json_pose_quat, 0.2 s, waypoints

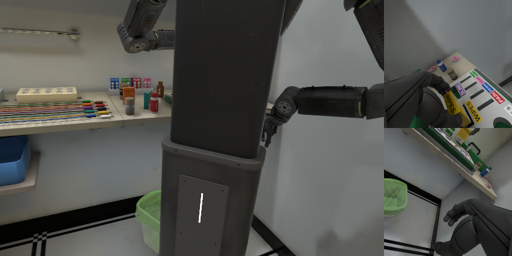R 259 -101 768, 0 0 -100, 91 42 0, 38, tips 13 14 104, 20 65 105, 6 65 105, -8 34 55, -18 33 50. L 520 195 917, -14 -15 -98, -73 68 0, 39, tips 13 -12 104, 20 -64 105, 6 -64 105, -9 -35 48, -18 -34 44. Base. Camera -613 -113 1107, 89 30 -35, 34 -94 7
{"right": {"position": [0.259, -0.101, 0.768], "rotation": [0.002, -0.537, -0.843, 0.001], "gripper": 0.038, "thumb": [0.013, 0.014, 0.104], "index": [0.020, 0.065, 0.105], "middle": [0.006, 0.065, 0.105], "ring": [-0.008, 0.034, 0.055], "little": [-0.018, 0.033, 0.050]}, "left": {"position": [0.520, 0.195, 0.917], "rotation": [0.093, 0.395, -0.913, 0.042], "gripper": 0.039, "thumb": [0.013, -0.012, 0.104], "index": [0.020, -0.064, 0.105], "middle": [0.006, -0.064, 0.105], "ring": [-0.009, -0.035, 0.048], "little": [-0.018, -0.034, 0.044]}, "base": [0.000, 0.000, 0.000]}

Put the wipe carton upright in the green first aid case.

{"right": {"gripper": 0.039, "middle": [0.005, 0.064, 0.105]}, "left": {"position": [0.519, 0.195, 0.910], "rotation": [0.094, 0.387, -0.916, 0.042], "gripper": 0.024, "thumb": [0.013, -0.025, 0.103], "index": [0.020, -0.058, 0.104], "middle": [0.005, -0.057, 0.103], "ring": [-0.009, -0.035, 0.047], "little": [-0.017, -0.033, 0.044]}}
